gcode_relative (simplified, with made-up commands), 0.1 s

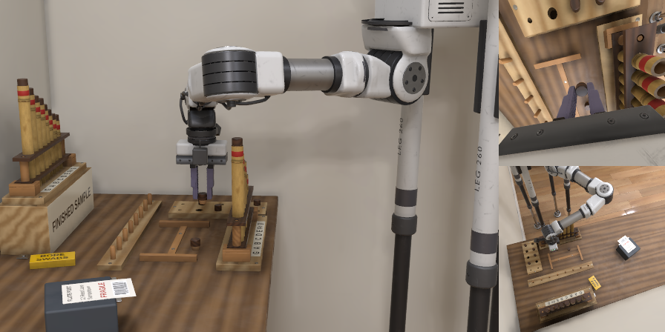R 569 -269 848, 1 -1 -100, -94 33 -1, 21. Base. Camera 898 1299 1308, -26 -93 -24, -96 27 -1

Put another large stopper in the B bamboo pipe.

G91 G1 X-4.2 Y8.0 Z22.1 A0.0 B0.0 C0.0 S17.8
